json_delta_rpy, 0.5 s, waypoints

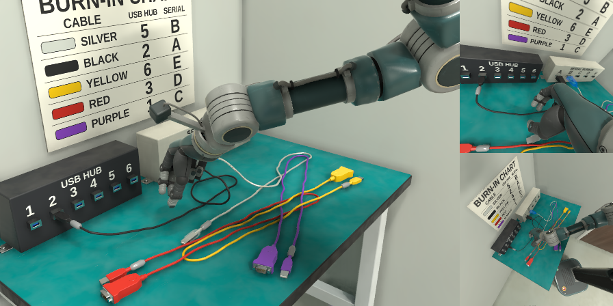R 330 -407 87, 33 7 -94, 26 -96 2, 28, tips 15 25 124, 23 68 125, 6 68 125, -10 40 66, -21 39 59. Base. Camera 260 335 486, -5 -92 -40, -100 5 0

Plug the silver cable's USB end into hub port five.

{"arm": {"position": {"x": -80.7, "y": -25.5, "z": -27.9}, "rotation": {"roll": -4.2, "pitch": 16.7, "yaw": 29.7}, "thumb": {"thumb_x": -0.5, "thumb_y": -0.5, "thumb_z": -0.1}, "index": {"index_x": -0.2, "index_y": 0.8, "index_z": 0.8}, "ring": {"ring_x": 0.0, "ring_y": -0.1, "ring_z": -0.6}, "little": {"little_x": 0.3, "little_y": 0.0, "little_z": 0.0}}, "base": {"forward": 0.1, "left": 0.1, "turn_left": 0.0}}
